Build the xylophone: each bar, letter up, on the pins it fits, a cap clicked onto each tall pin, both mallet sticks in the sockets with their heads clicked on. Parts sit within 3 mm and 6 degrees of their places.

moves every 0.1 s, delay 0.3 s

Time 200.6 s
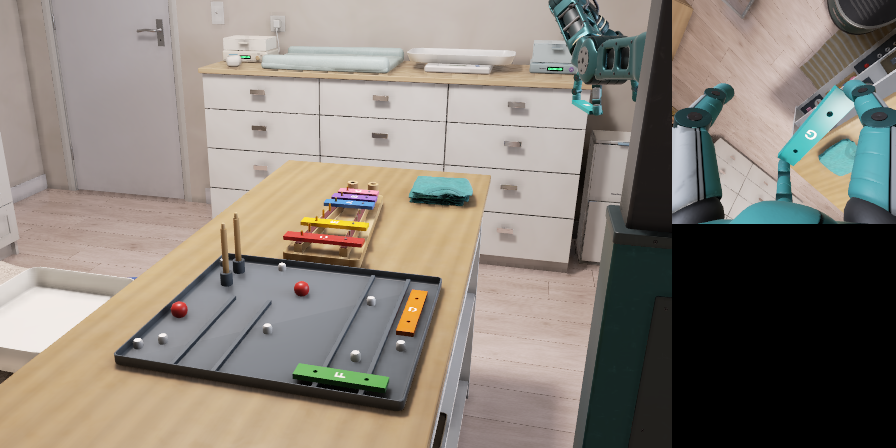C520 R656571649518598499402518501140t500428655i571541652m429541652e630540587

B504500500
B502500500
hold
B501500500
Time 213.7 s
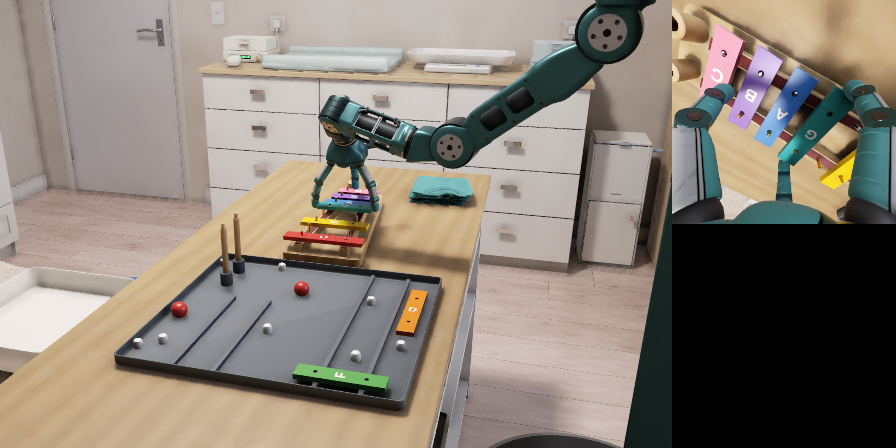C520 R507626638505599514476515404140t500428655i571541652m429541652e560580585

R500499500
hold
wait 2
Ri487493503m513492503
Rt500495499i493496503m507496503
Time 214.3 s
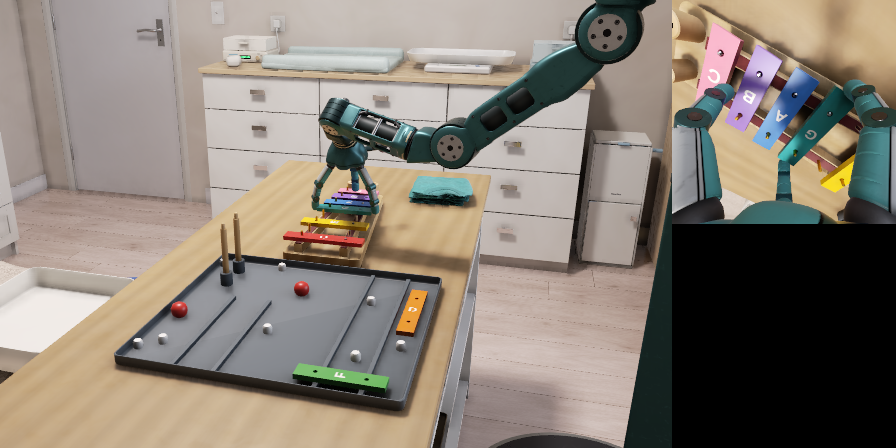C520 R507627638505599514476515404140t500428655i571541652m429541652e560580585

Rt500488497i501500500m499501500
Rt500486496i504502499m495503499
Ri504503499
Ri504502499m496502499
Ri502501499m499501499
hold
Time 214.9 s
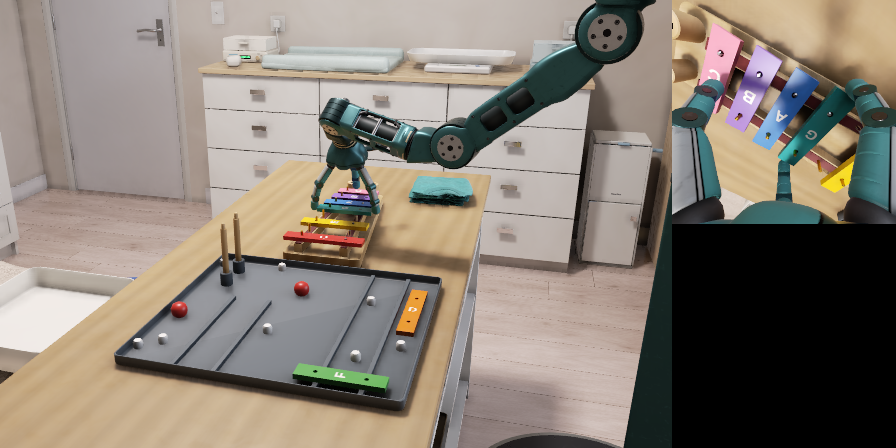C520 R507627638505599514476515404148t500415652i573542652m426543652e560580585

Rm501500500
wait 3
R500492496500499500500t500496498i503502498m496502498
R500484489500497500500t500491494i508505494m492505494
R498483475500492500500t500486490i512507490m487507490
R497485460500486500500t500486489i513508490m487508490
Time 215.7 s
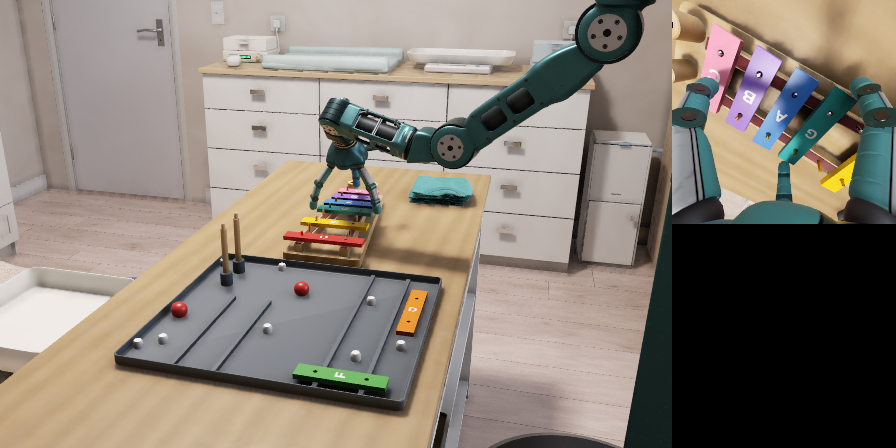C520 R507627638505599514476515404148t500413651i576544651m425544651e560580585

R496490448501481499500
R495495442501478499500
R495498439500476500500
R496500439499475500500
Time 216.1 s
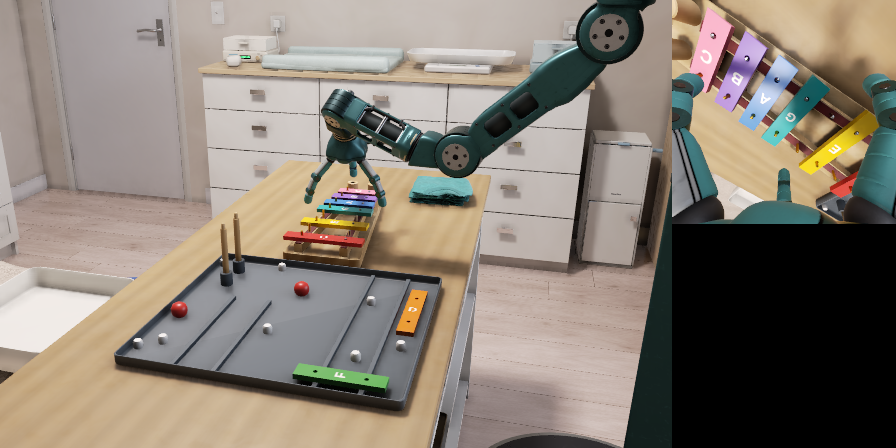C520 R506620628503599515488515402148t500400642i586550643m414550643e562585579

R498501440499475500500
R501500440500475500500
R505500440500474500500
R508500440499474501500
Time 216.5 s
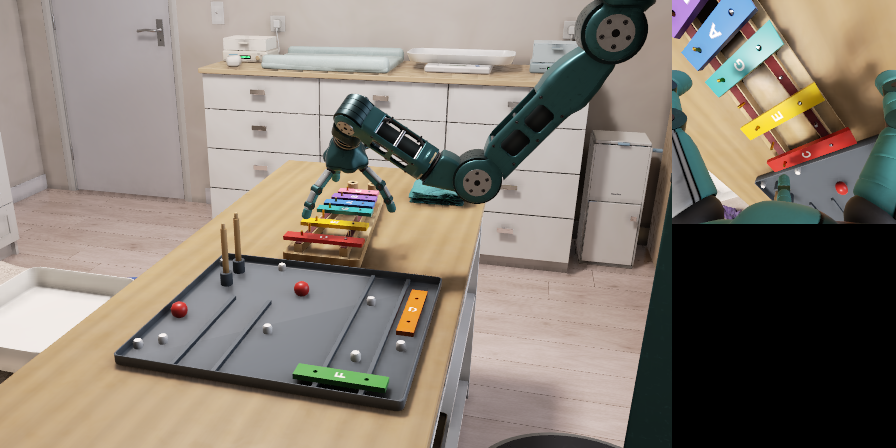C520 R504619602498599516522516404148t500395638i591553639m409553639e568593566

R512501441499475501500
R515501442499476500500
R518503443499476500500
R519507444499477500500
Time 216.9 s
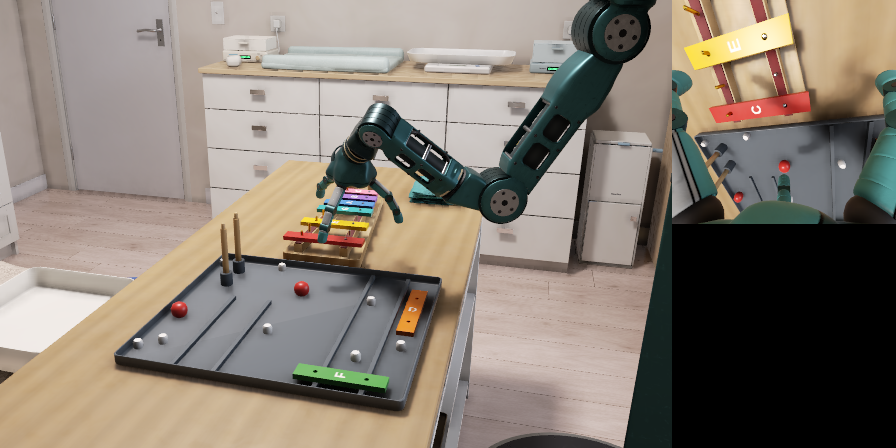C520 R505619576491599514557517420148t500395638i591553639m409553639e577599556

R521512445500477500500
R521515447500478500500
R519518453499482500500
R515518461499486500500
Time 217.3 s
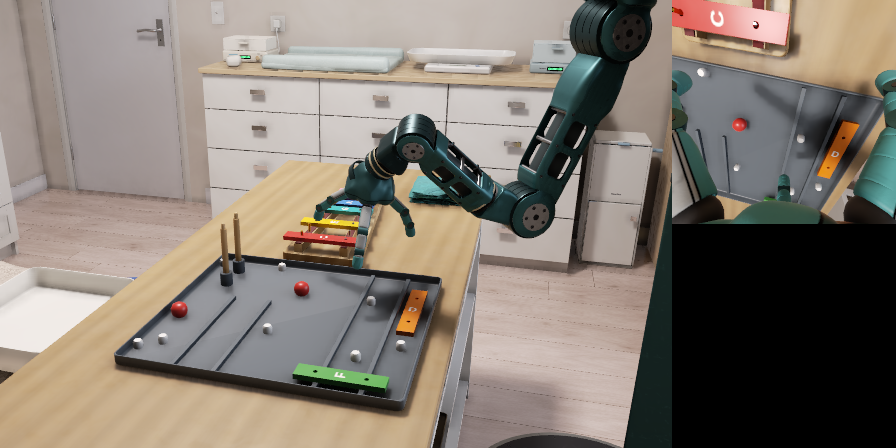C520 R513620550486599510582517445148t500395638i591553639m409553639e588603549

R510515475499492500500
R505511486499496500500
R501507494
R500504498
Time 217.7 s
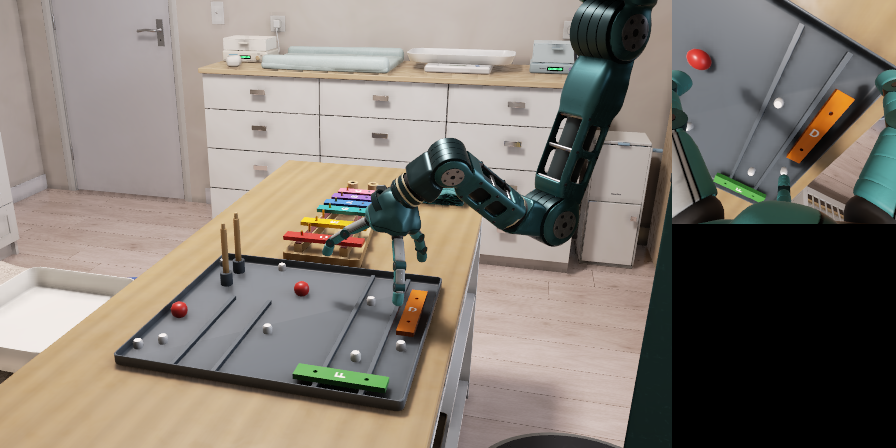C520 R520627530484598506594518470148t500395638i591553639m409553639e598606547

R500501499
hold
R500500500
hold
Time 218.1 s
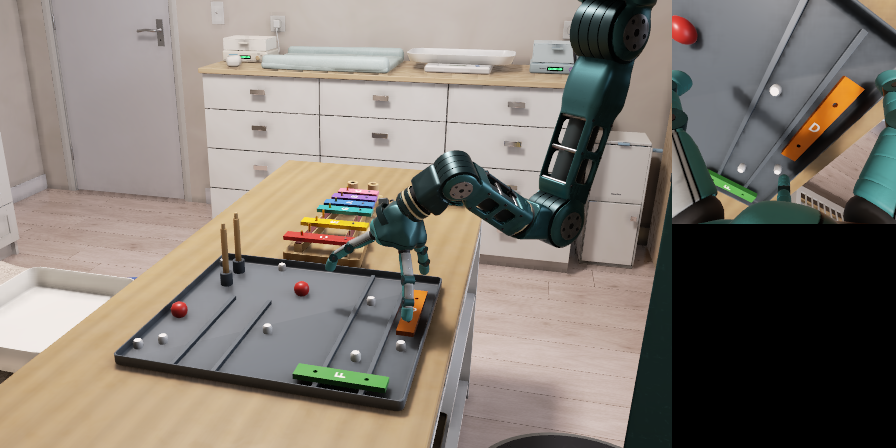C520 R522631526483598505595517473148t500395638i591553639m409553639e599607547

hold
R500503501
R500507501
R500510500
R499512500
R499512500
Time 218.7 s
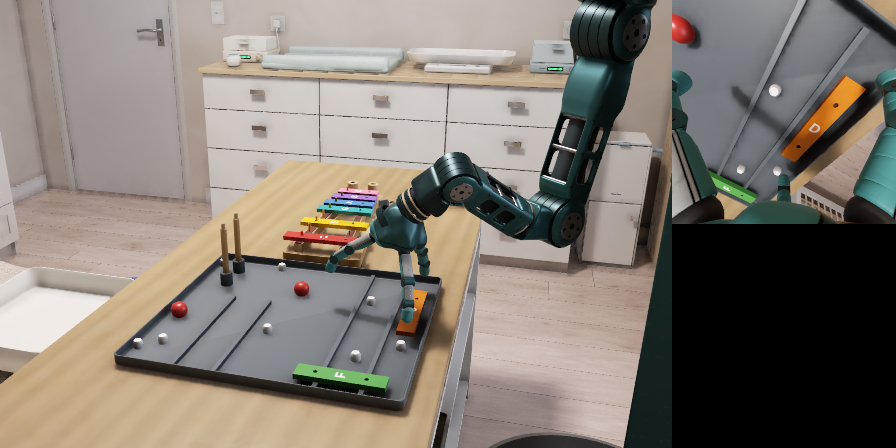C520 R522632526483598505595517473148t500395638i591553639m409553639e600607547

R500511500t500503502i497498501m502499501
R500508500t500508507i492496506m507496505
R500506500t500502502i499499501m501500501
Rt500503502i496497503m505497503
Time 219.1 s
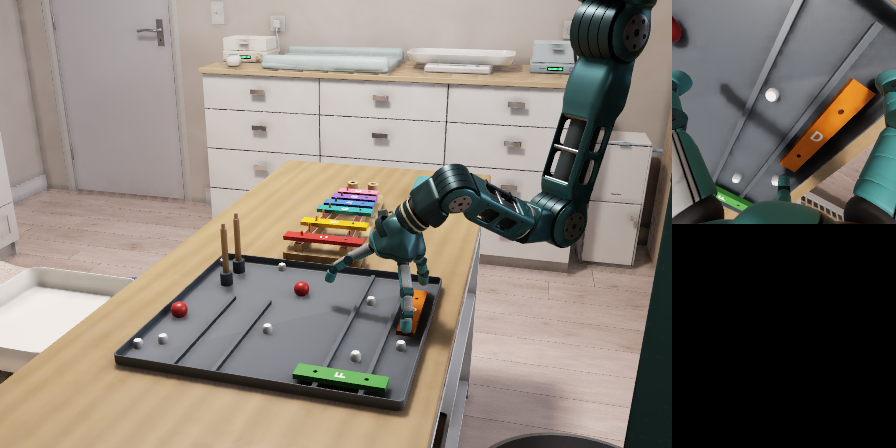C520 R521637526483599505595517473148t500395638i591553639m409553639e601607548

R500501500t500506503i490495505m510494505
hold
Rt500506503i490494505
Rm509495505
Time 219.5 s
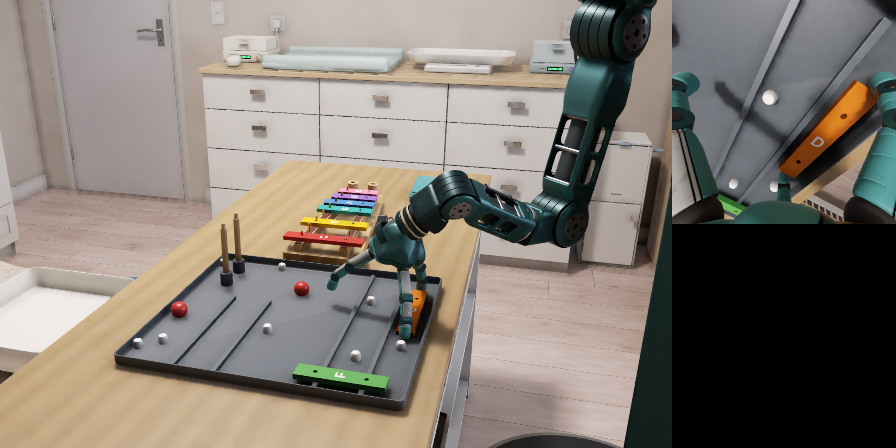C520 R521639526483598505595517473148t500400642i587550642m413551642e602607549

hold
Ri491495505
R500496501
R498488503
R493483504500506500500
R488482504500515500500
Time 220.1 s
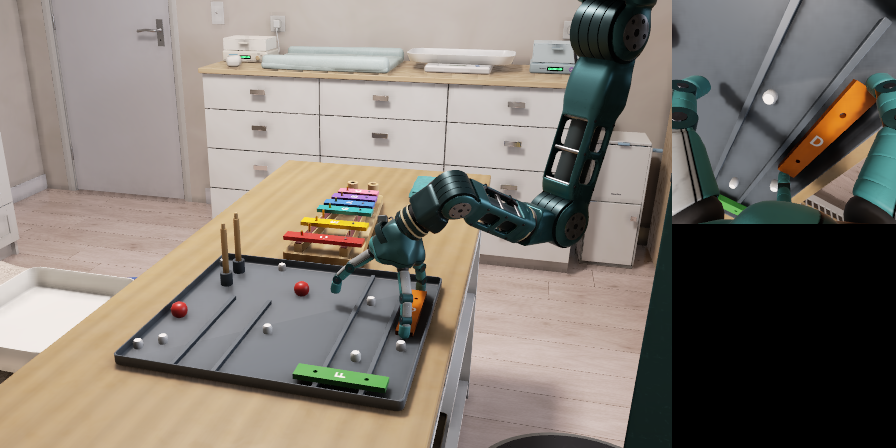C520 R521639525483599505595517473148t500407646i586549643m414550642e602607549

R483482503500524500500
R480481503500530500500
R478480503500533500500
R477481504501533500500
